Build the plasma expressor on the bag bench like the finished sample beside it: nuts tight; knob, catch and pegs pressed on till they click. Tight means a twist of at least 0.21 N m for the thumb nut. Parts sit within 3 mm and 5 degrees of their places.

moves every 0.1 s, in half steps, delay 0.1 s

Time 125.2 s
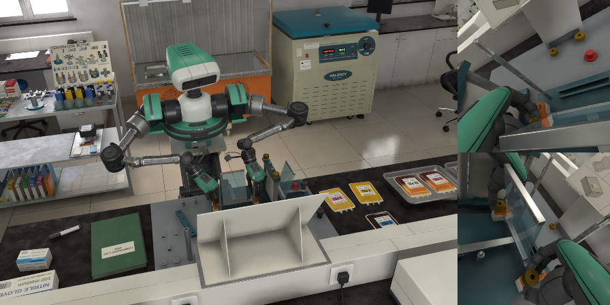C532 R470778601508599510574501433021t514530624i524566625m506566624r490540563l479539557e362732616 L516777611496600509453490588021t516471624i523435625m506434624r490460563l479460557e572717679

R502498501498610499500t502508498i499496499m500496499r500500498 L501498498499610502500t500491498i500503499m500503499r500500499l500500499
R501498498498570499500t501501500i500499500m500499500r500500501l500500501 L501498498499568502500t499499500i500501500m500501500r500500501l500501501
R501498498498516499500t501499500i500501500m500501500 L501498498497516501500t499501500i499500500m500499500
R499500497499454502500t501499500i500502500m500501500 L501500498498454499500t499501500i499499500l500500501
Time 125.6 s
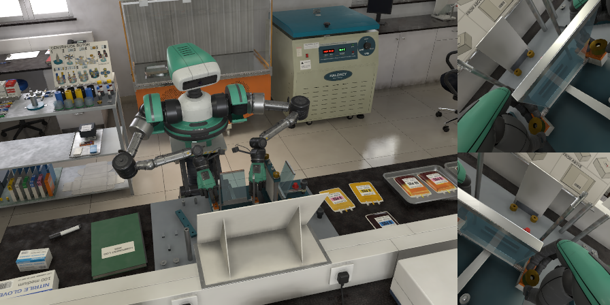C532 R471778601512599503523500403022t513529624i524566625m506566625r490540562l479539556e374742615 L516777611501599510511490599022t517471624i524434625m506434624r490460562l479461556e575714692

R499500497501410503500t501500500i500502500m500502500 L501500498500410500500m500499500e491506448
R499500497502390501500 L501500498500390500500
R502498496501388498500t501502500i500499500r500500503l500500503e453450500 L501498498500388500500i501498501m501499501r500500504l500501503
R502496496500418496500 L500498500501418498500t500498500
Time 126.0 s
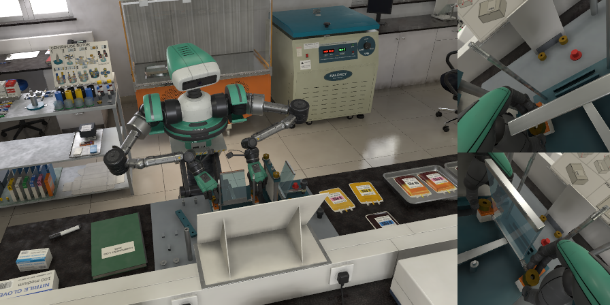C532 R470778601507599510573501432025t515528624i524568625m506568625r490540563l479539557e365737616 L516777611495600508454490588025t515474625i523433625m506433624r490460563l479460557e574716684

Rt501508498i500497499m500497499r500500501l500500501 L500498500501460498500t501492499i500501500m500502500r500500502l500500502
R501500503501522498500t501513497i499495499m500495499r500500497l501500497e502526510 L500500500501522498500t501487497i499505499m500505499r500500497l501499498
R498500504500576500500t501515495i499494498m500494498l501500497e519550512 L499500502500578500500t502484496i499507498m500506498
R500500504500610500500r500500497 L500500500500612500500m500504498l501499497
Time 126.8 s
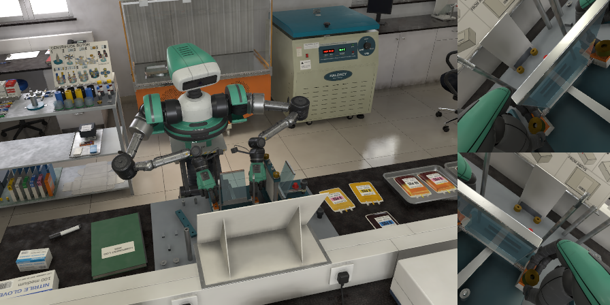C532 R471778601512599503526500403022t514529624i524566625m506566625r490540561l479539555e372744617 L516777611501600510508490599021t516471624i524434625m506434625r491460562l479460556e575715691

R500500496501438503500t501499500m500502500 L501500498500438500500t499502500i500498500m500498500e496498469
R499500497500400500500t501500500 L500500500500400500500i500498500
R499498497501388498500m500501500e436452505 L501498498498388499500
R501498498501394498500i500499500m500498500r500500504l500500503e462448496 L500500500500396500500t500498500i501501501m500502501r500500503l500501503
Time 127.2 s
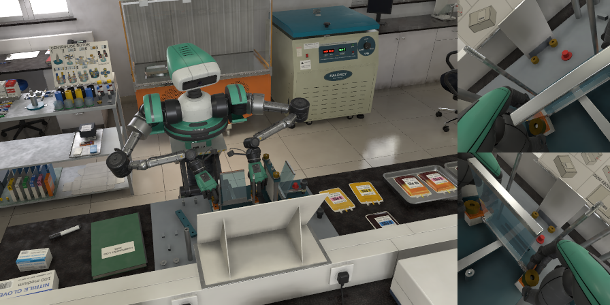C532 R471778601509599508564501423026t515527624i524568625m506568625r490540563l479539557e367741617 L516777611496600509466490593026t515474625i523432625m506433625r491460563l479460557e575715686

R502496496501430498500i500497500m500496500 L502500501501430498500t500499500i501503501m500503501
R503498499499478497500 L500500500501478498500t500498500i501501500m500501500
R500502504500542500500t500503499i500501500m500501500e509540514 L500500500501542498500t501493499i500501499m500501499r499500500
R497502505500594500500t501509498i499499500m500499499r500501498l500500498 L499500502500594500500t501488497i499502499m500503498r500500497l500500498
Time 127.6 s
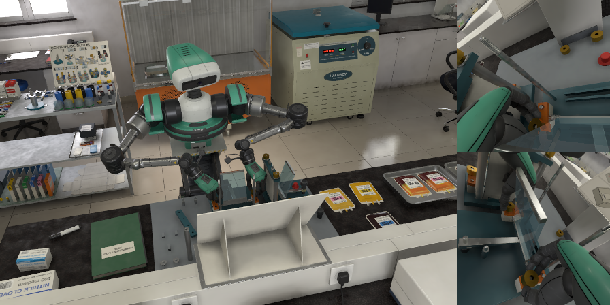C532 R471778600506599510587500451024t515527624i524566625m506565625r490540566l479539560e362734617 L516777610494600507435491575025t514474625i524434625m506434625r491460566l479461560e571717675

R498500504500620500500t501514497i499496499m500496498r500500497 L499498502500620500500t502484496i499504499m500505498l501500497
R501498503498620499500t502510498r500500498l501500498 L500498500499620502500t500488497m500504498r500500498l501500498
R502498501498584499500t501502499i500498499m500498499r500500501l500500501 L501498498497582501500t499497500i500501500m500502500r500500501l500500501
R501498498498534499500t500498500i500501500m500501500r500500502 L502498496497534501500t499503500i500499500m500500501r500500502
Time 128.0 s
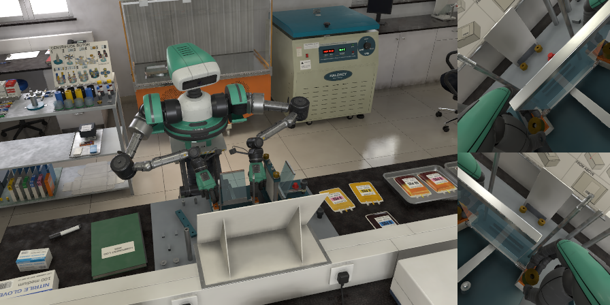C532 R470778601512599504530500405022t514530624i524567625m506566625r491540564l479539558e371745618 L516777611500599510504490599021t517470624i524434625m506434625r490460563l479461557e575715689

R501498498500470500500t501498500r500500502 L501498498500470500500t499503500i500498500m500499500
R501498498499418502500l500500501 L501500498502420501500t499503500m500498500l500500501
R499500497500388500500 L500500500500390500500e484510426
R499500497500380500500t501500500e447450497 L500500500498380499500t499498500m500500501r500500501
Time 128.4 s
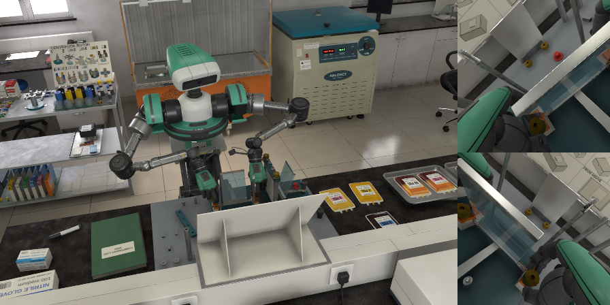C532 R471778601509599507555500416025t514527624i524568625m506567625r491540566l478539560e369745618 L516777611498599510477490597026t516474625i524432625m506433625r490460565l479461559e575715689

R502496496501408498500m500501500e471454491 L500498500498406499500m500501500
R504494497501452498500t501505499i500498499m500498499r500500499l500500499 L500498500499450497500t499493499i500502500m500503499r499500500
R500498500501514498500t501511498i499495499m500495499r500500497l501500497e501514507 L502498501501514498500t501488497i500504499m500505498r500500497l501499498
R498500504500572500500t501514497i499494499m500494499 L499500502500572500500t501484496i499506499m500506498r500500497
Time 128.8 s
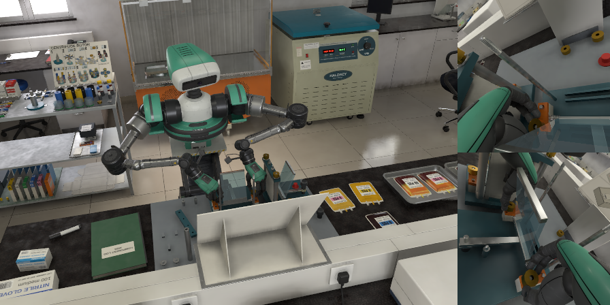C532 R471778600505599511589501454024t515528624i524567625m506567624r491540566l478539559e363737617 L516777611494600507432491573024t515473625i524433625m506434625r490460566l479461559e571717675

R498500504500610500500m500496499r500500497 L500500500500610500500r500500497l501500497
R501500503498622499500i499493499m500494499r500500497l501500498 L500498500500622500500i499505499m500506498r500500497l500500498
R502500501498602499500t502512497i499492498m500493498l500500498e573536490 L501498498499602502500r500500497l500500498
R500498500498560499500r499500497l500500498 L501498498497558501500m500507498r500500497l500500498
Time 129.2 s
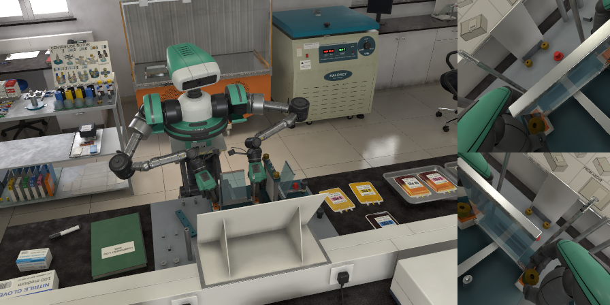C532 R471778601511599505538500408021t514530624i523566625m506565625r491540562l479539556e369745619 L516777611500599510495490599021t516471624i523434625m506435625r490460562l479460556e575715688

Rr499500497l500500498 L501498498497522501500r500500497l500499498
L499498497
Ri499494499m499495498r500501497l500501498 Lt498487496m500505498r500499498l500499498
Rt502511497i499495499m500496498r500501498 Lt498490497i500504499m500504498
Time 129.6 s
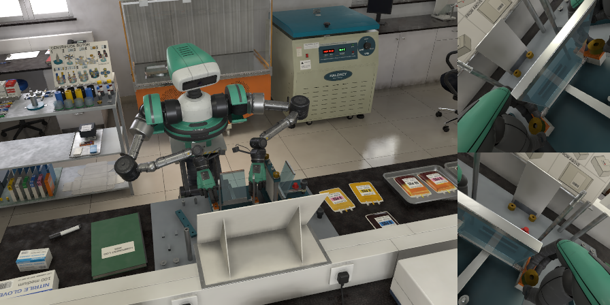C532 R471778601512599503522500403021t515529624i523565625m506565625r490540559l479539554e375747618 L516777611501600509512491599021t517471625i523435625m506436625r490460559l478459554e576714692

Rt501504499i500498499m500498499r500501500l501500500 Lt499496499i500501500m500501500r499500500l501500500
R501500498500496500500t500499500i500500499m501500500r500499502l500499501 L501498498500496500500t501500500i500499500m500499500r500501501l500500501
R503500499500462500500t500499500i500501500m500501500 L500500500500462500500t500501500i500498500
R503500499500418500500t500499500i500502500m500502500e437464503 L500500500500420500500t500501500i500498500m500498500e493504453
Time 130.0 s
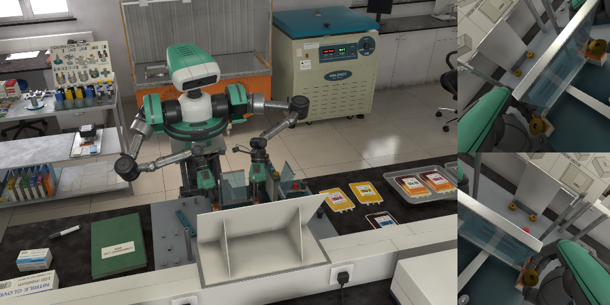C532 R471778601512599503525500403023t514528624i524566625m507565625r490540559l479540553e375747618 L516777611501600509509491599024t517473625i524434625m506435625r490460559l478459553e576714692

R501500498500388500500t500499500m500502500 L500500500500390500500t499501500i500498500m500498500
R499498497500380500500t500501500r500500502l501500502 L500498500501382498500t498498499i500499500m500500501r500500502l501501502
R500496496501408498500i500501501r500501507l501500506e471456496 L500498500501406498500t498497499m500501500r500499507l501502506
R501496498502452496500t501507499i500499500m500498500r500501505l501500505 L500498500501450498500t499491498i500503500m500503499r500499506l501501505
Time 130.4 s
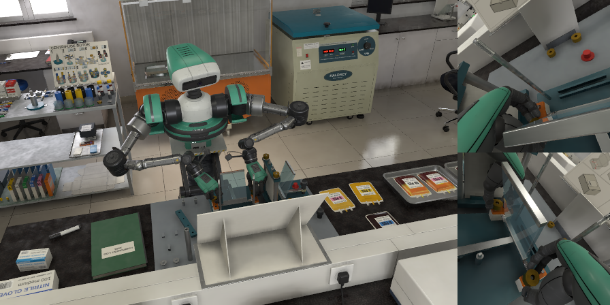C532 R471778601506599510583501445026t515527624i524568625m507567625r490539561l479539555e364740618 L516777611495600507441491580026t516473624i524432625m506433626r490461560l479460555e573716680

R500498500501514498500t501512497i499496499m500495499r500501500l500501501e501514507 L502500501500514500500t501487497i499505499m500506498r499499501l500500501
R500502504500572500500t501515496i499494498m499494498l500500497 L500500500500574500500t502484496i499506499m500506498r500500497l500500497
R502500505500610500500r500500497l501500497 L500500500500610500500m500506498r500500497l501500497
R503500504498622499500t503513496i500494499m500494498r500500497l501501498 L500500500500622500500t500486496i500504499r500500497l501499498
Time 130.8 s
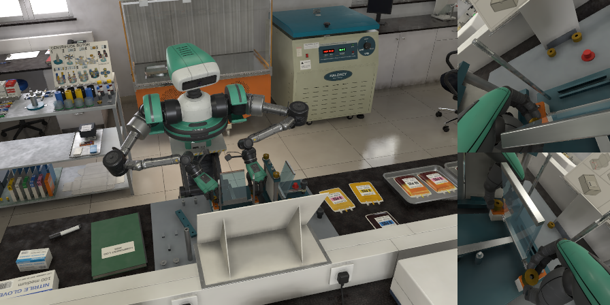C532 R470778601508599509572501430021t514530624i523567625m506566625r490540562l479539556e363740619 L516777611496600509457490590021t516471624i523435625m506434625r490460562l479461557e573717680

R502498501498604499500t502507498i500497499m500497499r500500499l500501499e574534489 L501500498499602502500t500492498i500502499m500503499r500500499
R502498501498562499500t501500500i499500500m501500500r500500501l499500501 L501498498497560501500t499500500i500501500m500501500r500500501l499500501
R503498499500502500500t501499500i499501500m500501500 L501498498497502501500t500501500i500499500m500499500l500501502
R502500496500442500500i500502500m500502500 L500500500500444500500t499501500i500498500m500498500e496502473
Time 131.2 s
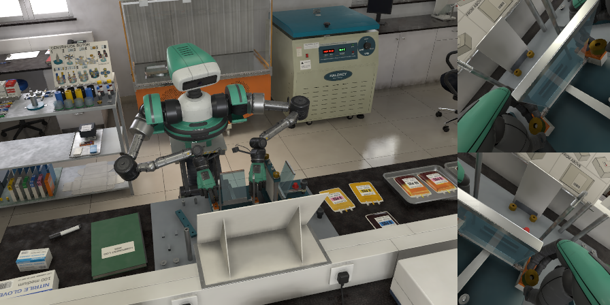C532 R471778601512599503523500403023t513528624i523567625m506566625r490540562l478540556e374746617 L516777611501600510511490599023t517472624i524434625m506434625r490460562l479460556e576715692

R502500496500402500500t501500500m500501500 L500500500500404500500
R499498497500388500500 L501500498500386500500
R499498497501392498500t501500501i500500501m500498501r500500504l501499503e458448494 L500500500500390500500i500501500m500502500r500500504l500500503e474514412
R502496496501428498500i500498501m500501501 L500500500501426498500t500496499i500499500m500501500l500500502
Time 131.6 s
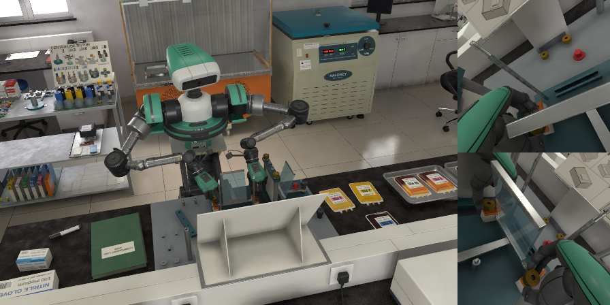C532 R471778601507599509577501436026t514527624i523568625m506568625r490540562l478540557e365741618 L516777611495600508450490586026t515473624i524433625m506433625r490460563l479461557e574716683

R502498496499476497500t501500500i500497500 L500498500499476497500t500491498i500502500m500503499r500499501l500500501
R500500504500540500500t501504499i500499500m500499499e506528510 L500498500501540498500t501486496i499504499m500505498r500500497l501500497
R497500505500590500500t501510497i500498499m500495498r500500498l500501499 L500500500500590500500t502485496i499505499
R500500504500616500500t501514497i499496499m500493498r500500497l501500497 L500498500500616500500m500505498r500500497
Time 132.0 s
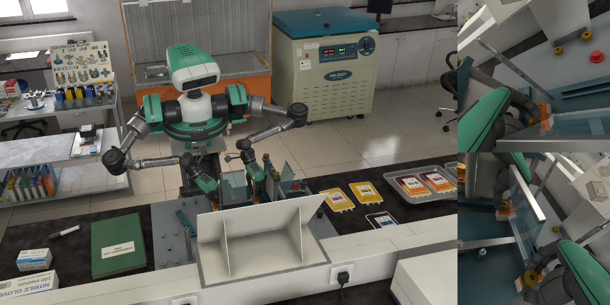C532 R471778601507599510579501439024t515528624i524567625m506567625r490540566l479539559e363738618 L516777611495600508446491584021t515471624i523434625m506434625r491460564l479461557e572717677

R502500501498620499500t501512497i499495498r500500498l501500498 L500498500499620502500t500489497l500500498
R500498500498588499500t501504499i500498499m500497499r500500501l500499500e565524488 L501498498499588502500t499496499i500502499m500502499r499500500l500499500
Rt500499500i500501500m500501500r500500502l500500502 L502498496497540501500t499501500i500501500m500501500r500500501l500500501
R499500497499476502500t501498500i500502501m500502500 L501498498498476499500t499502500i500499500m500499500
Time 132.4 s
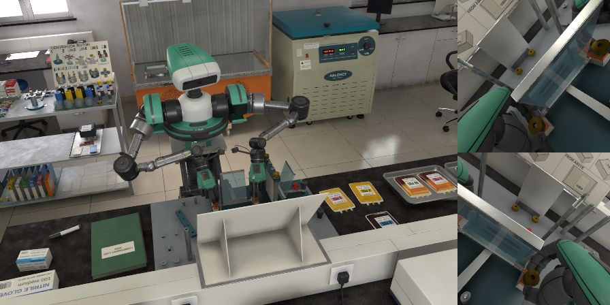C532 R471778601512599503524500403023t514529624i524566625m507567625r491540564l479538558e374746618 L516777611501599510510490599022t517471624i523434624m506434624r490460562l479460556e575715691

R499500497502422501500t501499500i500502501r500500501l500500501 L500500500500424500500
R500500496500392500500 L498500499500394500500e487508430
R500498496501386498500m500499500e444450500 L499500497500388500500t500499500
R502496496499404497500t500502500i500496500m500496500e468450492 L501498498499404497500t500501501i500502501m500502501r499500503l500500503
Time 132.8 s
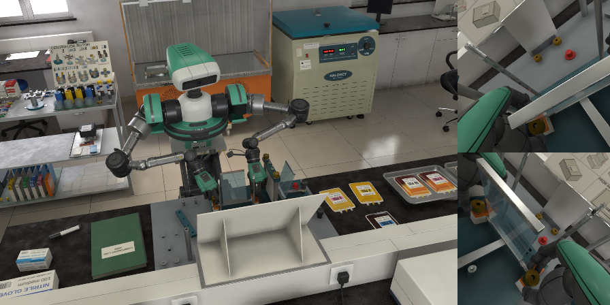C532 R471778601508599509568501427026t515527624i524568626m507569625r491540566l479539559e366741618 L516777611496600509460490591025t515473624i523433625m506433624r491460563l479461557e574716685

R502496496499444497500t500504499i500498499m500498499l500501500 L502498501501442498500t500501500
R500498500501496498500t501509498i500496499m500497499r499501498l500501498e498506504 L500498500500496500500t500498500i500498501m500499501
R498500504500556500500t501514496i499495498m500496498r500500497l501500497e511538513 L499500502502558501500t501492498i500500499m500501499l500500499
R498500504500598500500t501514496l501500497 L499500502500600500500t501487497i500503499m500503498r500500497l500500497
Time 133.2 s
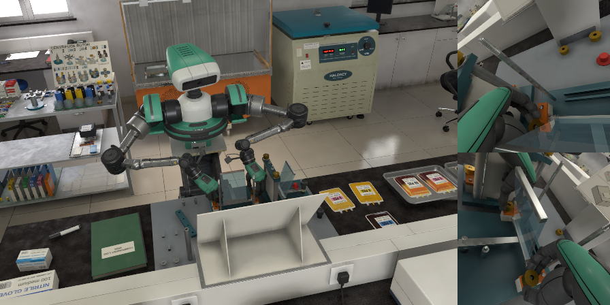C532 R471778600506599511585500448022t515529624i524566625m507566624r490541565l479539558e362736617 L516777610494600507437491577026t515474625i523433626m506434626r490460566l479461560e571717676

R501498503498620499500i499493499m499495499r500500497 L501500503500620500500t501485496i500505498m500505497l501500497
R502498501498614499500t501508498i499495499m500496499e577534486 L500500500499612502500t500491498i500503499m500503499r500500498l501500499
R502498501498574499500t500502500i500499500m500499500r500500501l500500501 L501498498497572501500t499499500i499500500m500501500r500500502l500500501
R501498498500522500500t501499500i500501500m501501500 L502498496497520501500t499503500i500498500m500500501
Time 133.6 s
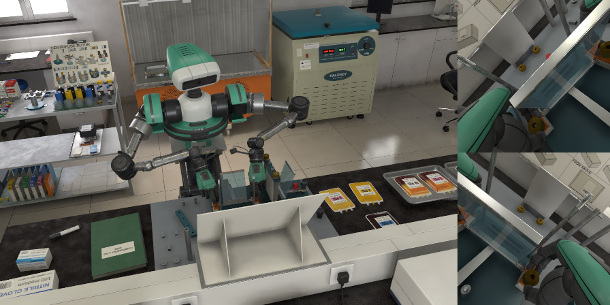C532 R471778601512599504528500404021t514530624i524566625m506566625r490540562l479539556e371745618 L516777611500599510506490599021t517471624i524435625m506434625r490460563l479461557e575714690

R499500497499458502500t501499500i500502500 L501498498500458500500t498503500m500499500l500500502
R499500497499412502500e435460504 L500500500500414500500
R499500497500390500500 L500500500500392500500m500499500
R501498498503388499500t501500500m499501500r500500503l500500502e452448497 L500500500500388500500t499500500i500498500r500500501e476512411
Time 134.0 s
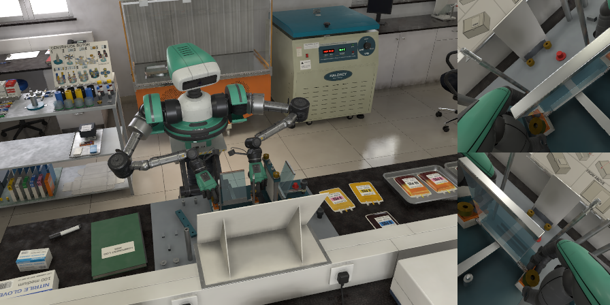C532 R471778601509599507558500418025t515527624i524567625m507567625r491540563l479539557e368742617 L516777611497600509474490596026t516474624i524432625m506433625r490460565l478461559e575715688

R502496496501414498500t501501500m499500500 L500500500500412500500t499497500i500503500m500502500
R501496498499454497500t501506499i500497500m499497500r499500501 L500498500499454497500i500503501m500503500
R499498502501514498500t501512497i499495499m500494498r500500497l500501498e501516507 L500498500501516498500t500501500
R499500502500572500500t500514496i499494498m500494498r500500497l501500497 L500500500501572498500t501497499i500499500m500501500
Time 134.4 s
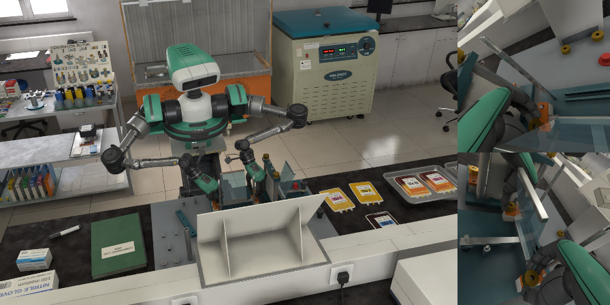C532 R471778600505599511589500454023t516528624i524566625m506566625r490540566l479539559e362735617 L516777611494600507432491573024t515474624i524434625m506434625r490460566l478461559e571717675

R499500502500610500500t500512497i499496499m500496498r500500497l501501497 L499500502500608500500t501491498i499501499m500503499r500500498l500500499
R499498502498622499500t501512497i499495499m500495498r500500497l501501498 L499500502499620502500t501486497i499503499m500505498r500500497l501500497
R500498500498602499500t501506498i500497499m500497499r500500499l500500499 L500498500499602502500t500493499i500502500m500503499r500500499l500500499
R500498500497560501500t501500500i500499500m500499500r500500501l500499501 L499498497499560502500t499502500i500501500m500501500r500500501l500500501
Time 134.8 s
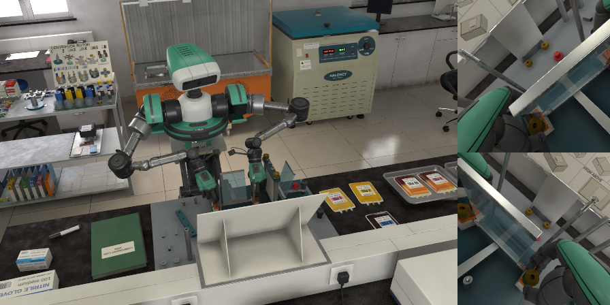C532 R471778601512599505538500407021t515530624i523566625m506566625r490540562l479540555e369743618 L516777611500599510496490599021t516471624i523434625m506435625r490460564l479461557e575715688

R499500497499502502500t501499500i500501500m500501500 L499498497499502502500t499504500i500499500m500499500r500500502
R499500497501442503500 L498500499500442500500t498504500m500498500e497500471
R499500497502402501500i500501500 L499500502500402500500
R499498497500386500500t500501500 L500498500498386499500t499500500
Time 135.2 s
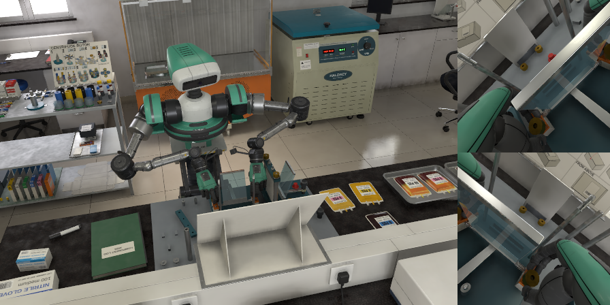C532 R471778601510599506546501411024t516527624i523567625m506567625r490540563l479539556e371744617 L516777611498599510487490599027t515475624i523433625m506433625r490460566l478461559e575715690

R501498498501390498500t499499500i500501500m500499500r500500503l500500503e458452498 L500500500498390499500t500497500i500502500m500502500l501500501
R503496499500426496500t500502500i500499500 L501500498501426498500i500501500m500501500
R503496499500476496500t500508498i500496499m500497499r500501500l500500501 L502500501501474498500t501493499i500503499m500503499r500500499l501500499
R498502504500540500500t501514497i499494499m500495499r500500497l500500497e507528508 L502500501501538498500t500499500i500501500m500501500r500499500l501500500
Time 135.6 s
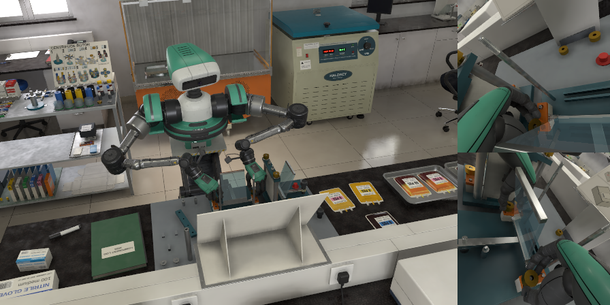C532 R471778600506599511589500454025t515527624i524567625m506566625r490540566l479539559e362736617 L516777610494600507433491573025t515474624i523434625m506434625r490460566l479461560e571717676

R498500504502588501500t501512497m500496499l501500497 L499500502500590500500t501493499i500502500m500503499r500500499l500500499
R501500503500616500500t502511497i499495499m500495499r500500497 L500500500500616500500t500489497i499505499m500505498r500500497l500500498
R501500503500620500500t502511497i499493498m500494498r500500497l501501498e577542490 L499498502499620502500t500486496i499506498m500506497
R502498501498586499500l500501498 L500498500499586502500t500488497m500506498r500500497l501500497
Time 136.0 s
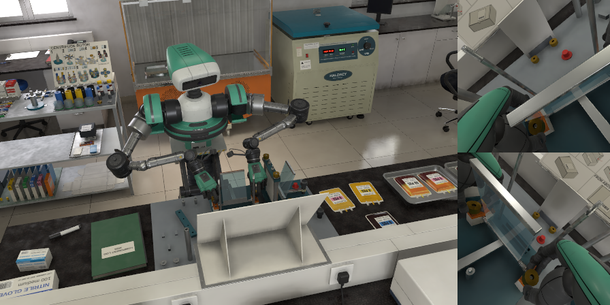C532 R471778601511599507549501413021t514529624i523566625m506565625r491540562l479539556e367743618 L516778611499600510484490598021t516471624i523435625m506435625r490460564l479461558e574716686

R500498500497542501500t503512497r500500497l500500498 L501496498497542501500t499488497i499507498m500507498r500500497
Ri499495499l500500498e512496495 Ll501499498
Rt503513497r499501497l500501498 Lr500500497l500500498
R500500500500500500500
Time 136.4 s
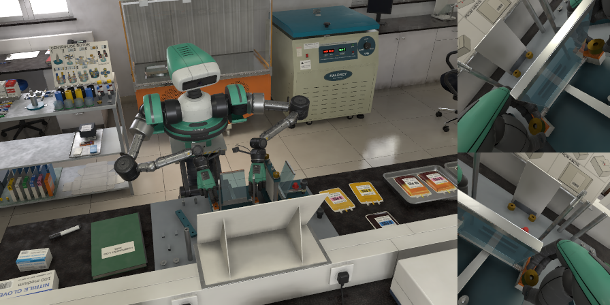C532 R471778601512599502522500403021t515529624i523565625m506565625r491540559l479540553e375746617 L516777611501600509512491599021t516472624i523436625m506436625r490460561l479460555e576715692

Lr500499497l500500498
Rr500501499l500501499
Rt501508498i500497499m500497499 Lt499492498i500504499m500504499r500500499
Rt500501500i500499500m500499500r500500501l500499500 L500498500t500499500i500501500m500501500r500501501l500500501
R503500499500484500500t500499500i500501500m500501500r500499501l500499501 L500498500500484500500t500501500i500499500m500499500
R503500499500440500500t500499500i500502500m500502500 L500500500502440501500t500501500i500498500m500498500
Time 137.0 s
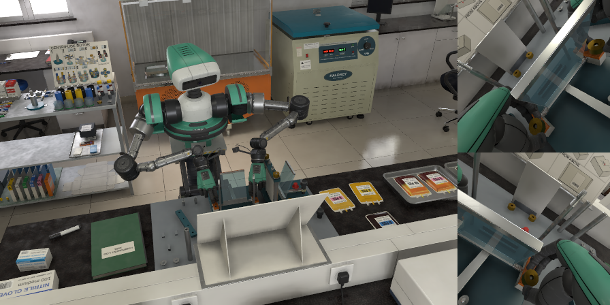C532 R471778601512599503522500403022t515528624i524566625m506565625r490541557l478541552e375746617 L516777611501600509512491599021t517472624i524435625m506436625r490460558l479460553e576714692

R501500498502402501500t500499500 L500500500502402501500t500501500i500498500
R499500497500386500500i500501500 L500500500500386500500
R502498496501390498500t500502500i500499500m500501500r500500508l501498507e457448496 L500498500499392497500t499499500i500501500m500502500r500499507l501501506
R502496496499426497500t501504499i500499500m500499500 L500500500501426498500t499496499
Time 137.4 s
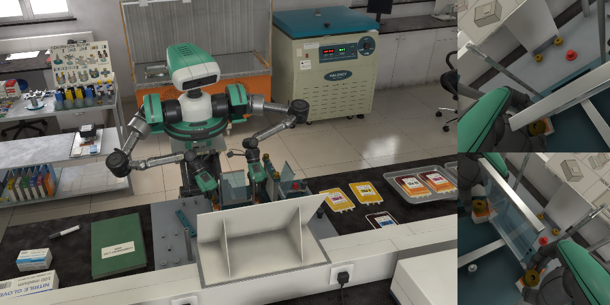C532 R471778601508599509569501428026t515527624i524568625m506567625r490540558l478541552e365740618 L516777611496600509459490591025t516474625i524433625m506434625r490460559l478460554e574717683

R501494498499472497500t501509498i500497499m500497499r500500505l501499504 L500500500501470498500t499490498i499503500m500504499r500499504l500500503
R499500502501534498500t501514496i499495498m500494498r500501498l500501498e504526509 L501502503501534498500t501485496i499505498m500506497r500500497l500499498
R499500502500584500500t501515496i499495499r500500497l501500497 L499500502500586500500t502485496i499505498r500500497l501500497
R501500503500614500500i499495499r500500497l501501497 L500500500500614500500t501485496i500506498m500507497r499500497l501499497
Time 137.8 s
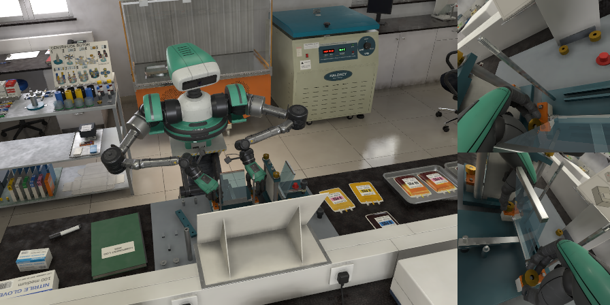C532 R470778600506599510585500447022t515529624i524566625m506566624r490540564l479539558e362737618 L516777611495600507439491578022t516472624i523435625m506435625r491460564l479461558e572719677

R501498503500622500500t502511497r500500498 L500498500500620500500t500488497i500505499m500506498r500500498
R500498500498592499500t501505499i500498500m500498500r500500499l500501500e567526488 L501498498499590502500t499495499i500502500m500503499r500500499l500499500
R500498500498546499500t501500500i500501500m500500499r500500501l500500501 L501498498499546502500t500501500i499500500m499500500r500500501l500501501
R501498498499482502500t501499500m500501500 L501500498499482502500t499501500i499499500m500499500
